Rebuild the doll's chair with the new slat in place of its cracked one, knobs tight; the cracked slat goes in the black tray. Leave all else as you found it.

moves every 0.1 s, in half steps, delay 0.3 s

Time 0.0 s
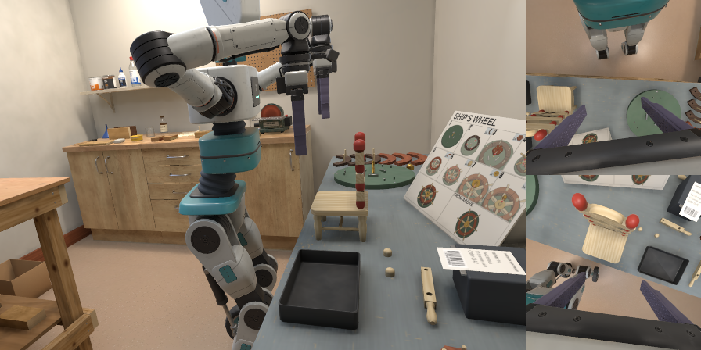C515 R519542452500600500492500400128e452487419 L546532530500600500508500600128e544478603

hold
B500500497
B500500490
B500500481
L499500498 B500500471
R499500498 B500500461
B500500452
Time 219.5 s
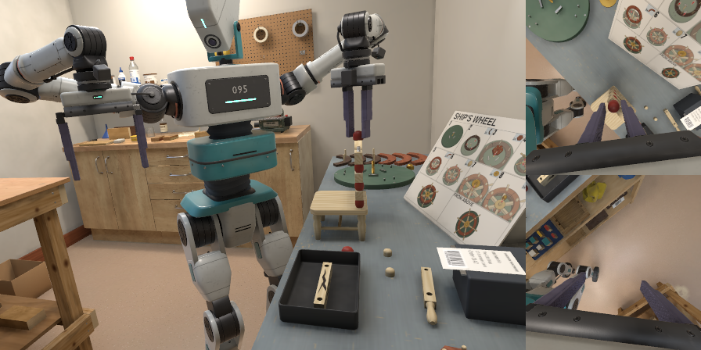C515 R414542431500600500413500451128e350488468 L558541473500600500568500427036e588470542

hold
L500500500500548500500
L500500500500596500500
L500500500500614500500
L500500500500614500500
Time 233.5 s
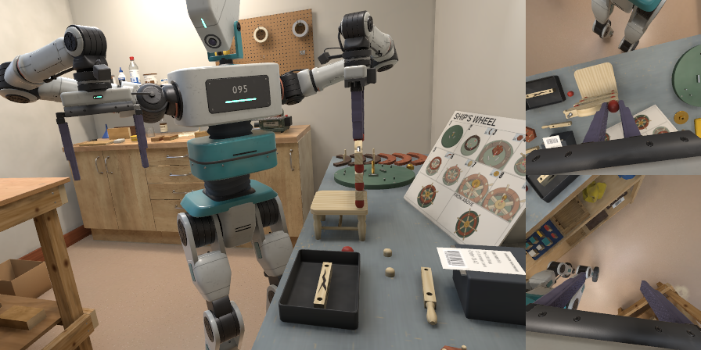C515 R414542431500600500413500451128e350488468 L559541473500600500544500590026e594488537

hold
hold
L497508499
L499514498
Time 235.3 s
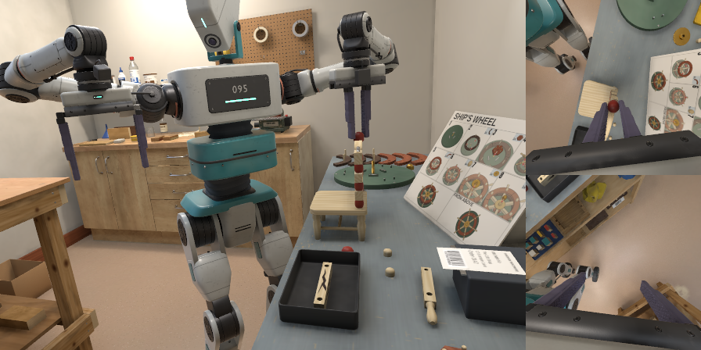C515 R414542431500600500413500451128e350488468 L559541472501600500599499516026e595491536

hold
hold
L498506505
L498504505503502501510
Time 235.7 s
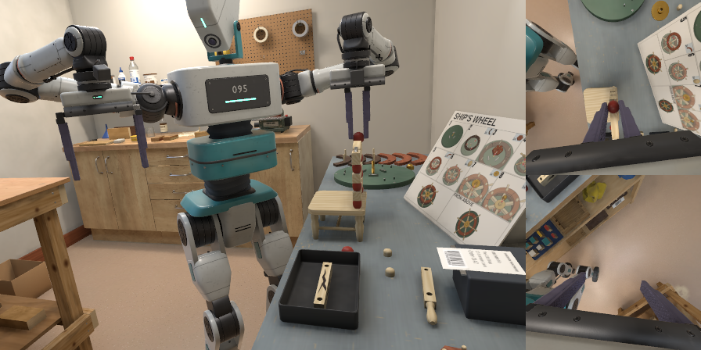C515 R414542430500600500413500451128e350488468 L558542472500600499597499478026e595493535

hold
L500504504
hold
hold
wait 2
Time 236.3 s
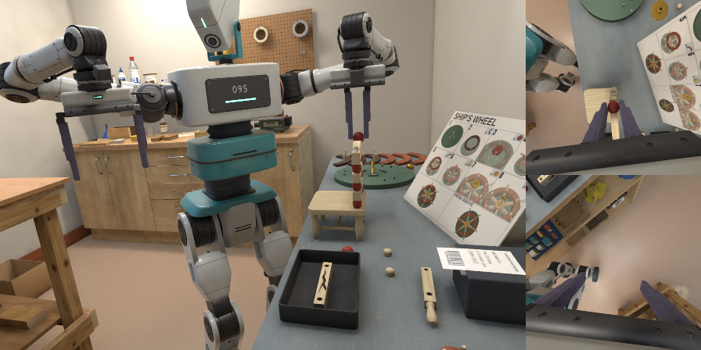C515 R414542430500600500413500451128e350488468 L558542472500600499597500477036e595493536

hold
L499468498
L496436493500496500503e487464488
L489422474500468500500e475444472
L480426452500436500500e462430459
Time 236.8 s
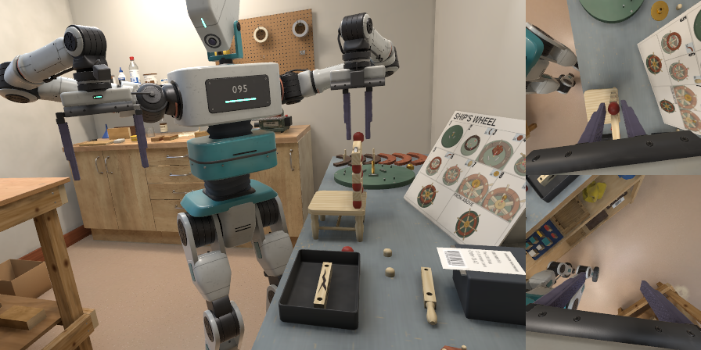C515 R414542431500600500413500451128e350488468 L558542473500600500597500477036e595493536

L472444431500410500500e448422450
L471466419500396500500e440434443
L468490413500392500500e440460434
L467512411500390500503e444482432
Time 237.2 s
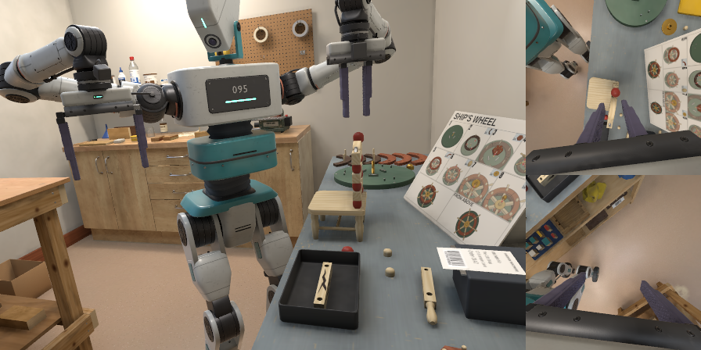C515 R414542431500600500413500451128e350488468 L555525465500600500600500510039e590482530

L469534415497390499500
L472552422497392499500
L476568434497392499500
L479578444498390501500
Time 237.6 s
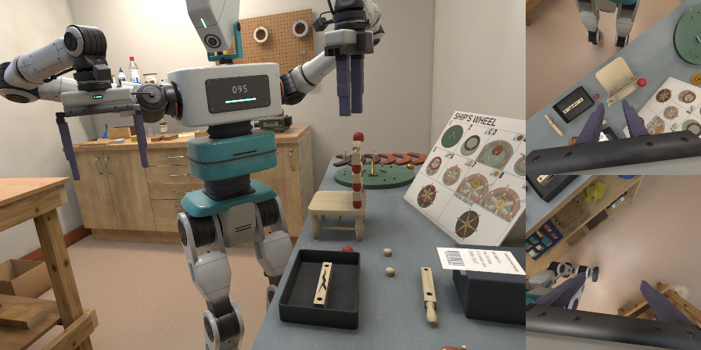C515 R414542431500600500413500451128e350488468 L549524449500600501568499573042e576472516

L481586453498390501500
L485590461498390501500e478526469
L488594468497390499500
L491596473497392499500
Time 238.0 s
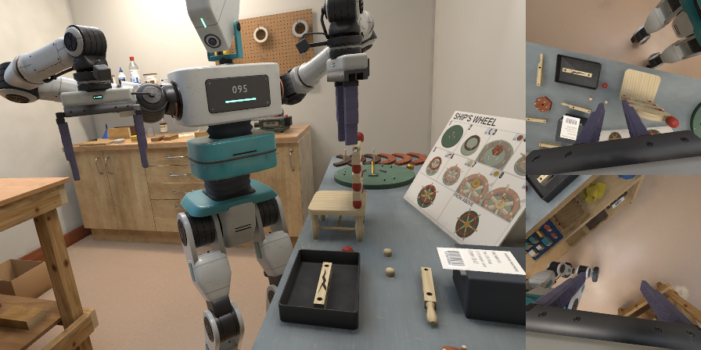C515 R414542430500600500413500451128e350488468 L543537434500600501492499600042e567476504

L493598481500402500500
L495602485500418500500
L496606488498452501500
L496604493498484501500
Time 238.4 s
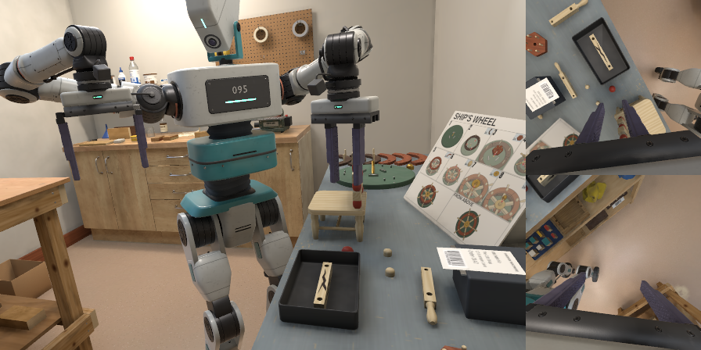C515 R414542431500600500413500451128e350488468 L540560426500600500416500554042e562483498

L498582496
L499556498
L499528498
L500508500
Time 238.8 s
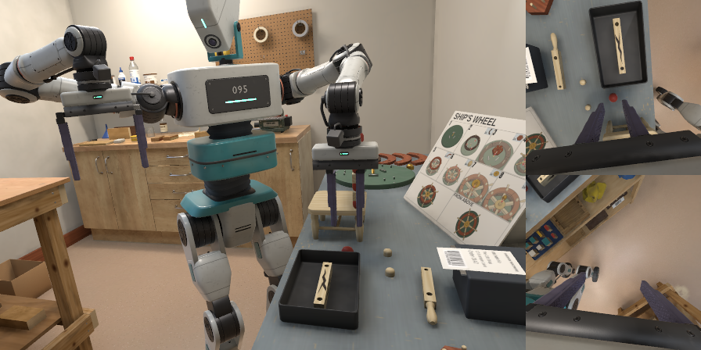C515 R414542430500600500413500451128e350488468 L539583424500600501403499526042e560494493

hold
hold
L500524500
L500548500
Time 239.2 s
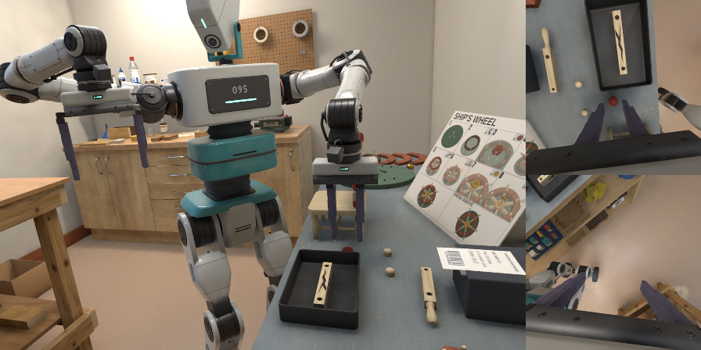C515 R414542430500600500413500451128e350488468 L539588424500600500404500526042e560498492

L500550500
L502538499
L500520500e494504496
Le497496499
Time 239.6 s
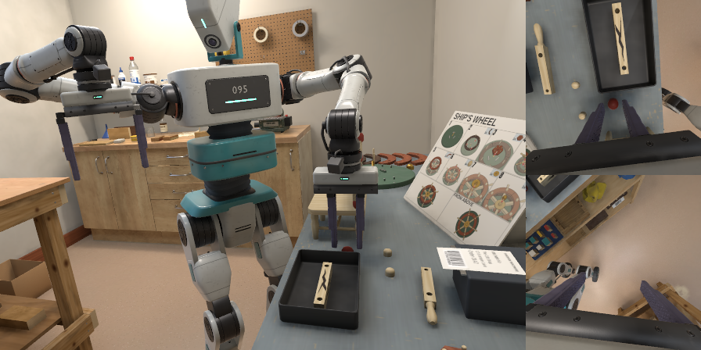C515 R414542430500600500413500451128e350488468 L539594424500600500404500526042e560501492

L499498498
L500502500500500500460
L500502500500500500460
L500500500500500500460
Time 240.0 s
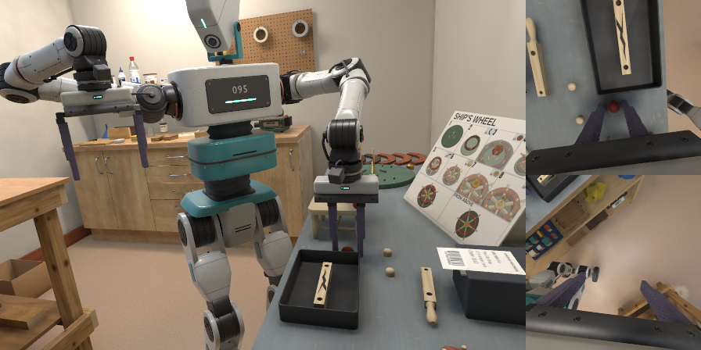C515 R414542431500600500413500451128e350488467 L539598424500600500404500526042e559503491

L500498500500500500469
hold
hold
hold
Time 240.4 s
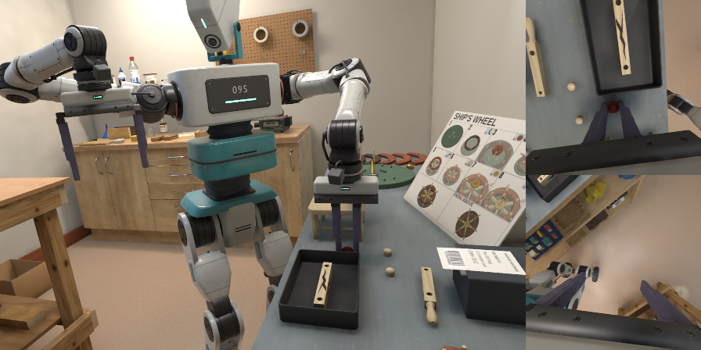C515 R414542431500600500413500451128e350488468 L539598424500600500404500526026e559504491

hold
L500468500500476500500
L500430500500448500500
L501400502500428500500
L502386504500416500500
L503378505500410500500
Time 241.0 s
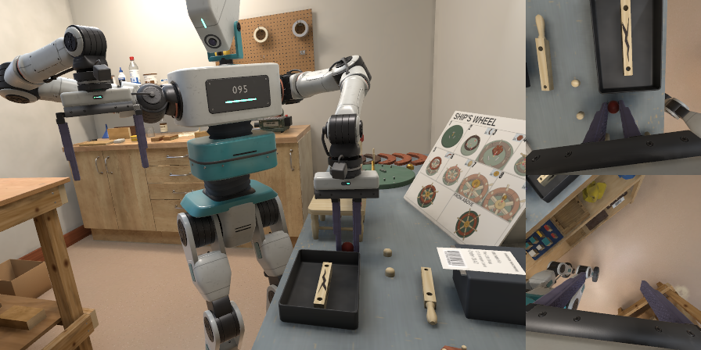C515 R414542430500600500413500451128e350488468 L539593423500600500401500514026e559502491

L502376508503408501500
L503378510503408501500e483428520
L506378513500408500500
L509378518500408500500
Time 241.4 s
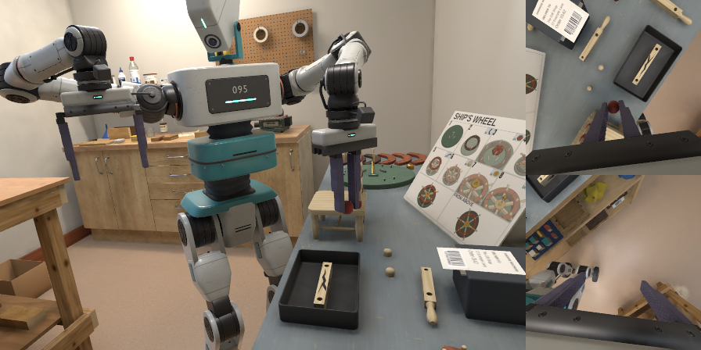C515 R414542431500600500413500451128e350488468 L539568424500600499412500452026e560487495

L511380521501408502500
L514384529503408501500
L519390538502410499500
L525412546500420500500
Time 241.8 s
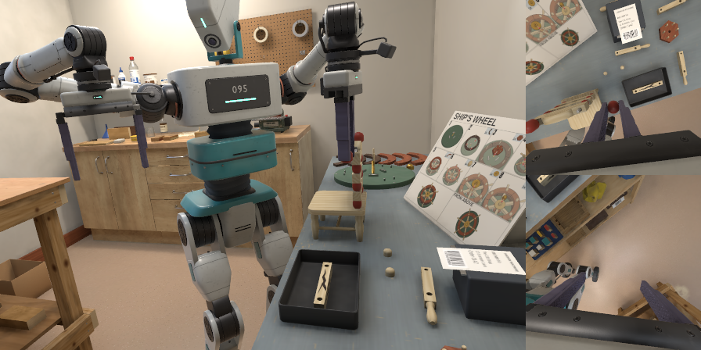C515 R414542431500600500413500451128e350488467 L541541428500600499464499407026e557471501

L527444554500430500500
L528496551503436501500
L524542544503440501500e538496539
L517574530502456499500
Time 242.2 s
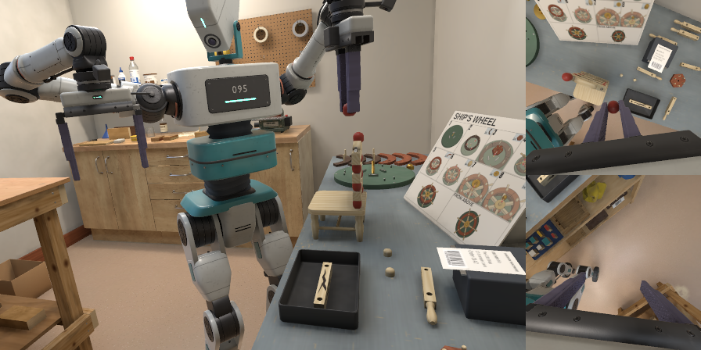C515 R414542431500600500413500451128e350488467 L546519436500600499527499404026e556459510

L508586516500472500500
L503574505500486500500
L500554500
L500536500
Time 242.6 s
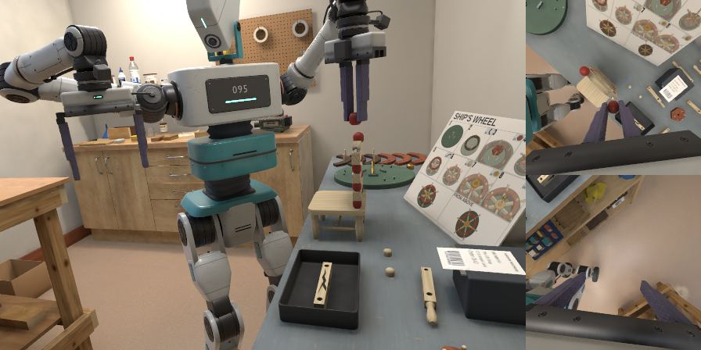C515 R414542431500600500413500451128e350488468 L550527444500600500560500420026e563456518

L500524500
L500512500
hold
hold
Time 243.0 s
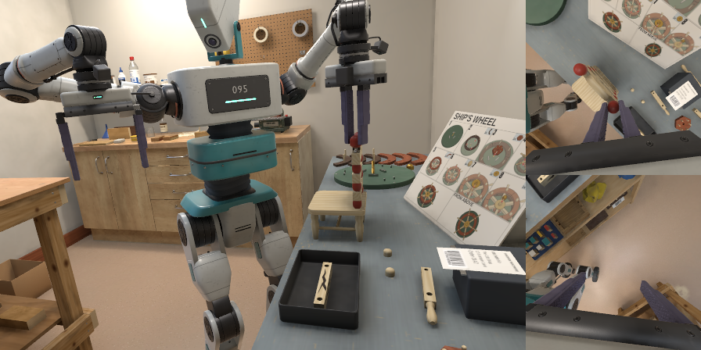C515 R414542430500600500413500451128e350488468 L550540445500600500565500424026e566459517

L500502500500550500500
L500502500500600500500
L500502500500618500500
L500502500500620500500
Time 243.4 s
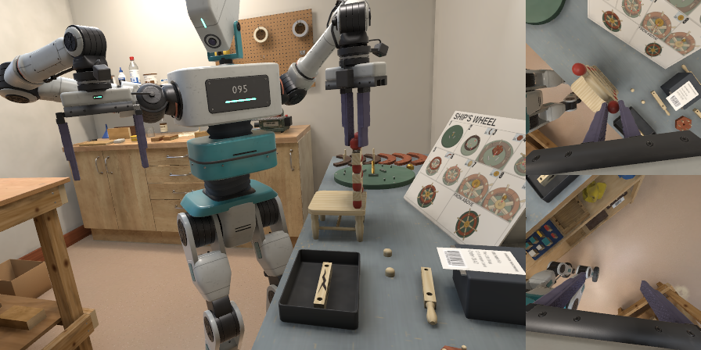C515 R414542431500600500413500451128e350488468 L550541445500600500565500424026e566460517

L500502500500620500500e517522498
L500502500500618500500
L499502503500618500500
L499502503502620499500
